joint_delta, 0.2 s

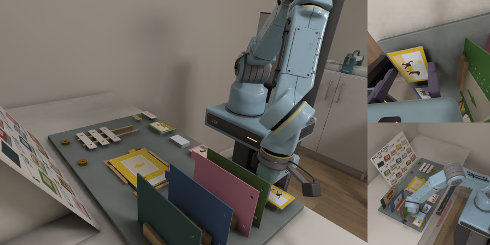R joints -51 46 -14 100 6 43 106, 454 353 42, -1 0 -100, 100 1 -1, 69. Torso joints 505. Base. Camera 902 558 410, -61 -67 -41, -76 65 6

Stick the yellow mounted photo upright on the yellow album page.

R500500500500500500500487
